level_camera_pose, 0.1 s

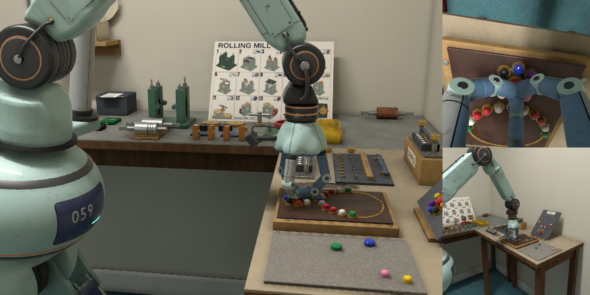R 143 343 938, 0 100 0, 53 0 85, 0, tips 0 -6 131, 6 3 131, -6 3 131. Camera 367, 0 25 97, 100 1 0
R536586485500600500553500585000t500500500i500500500m500500500

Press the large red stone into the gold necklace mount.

R536586484500600500553500585009t500513491i480489484m518489484
